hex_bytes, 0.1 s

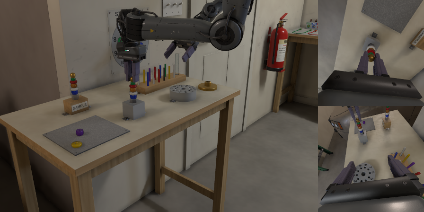R 72 299 1331, -56 57 -60, -73 1 69, 94. L -100 321 1074, 0 100 0, -88 0 48, 19. Base. Camera 469, 0 37 93, 100 1 0

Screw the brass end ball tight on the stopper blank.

8008008008008008000008008008007FE801A99FF7800800800
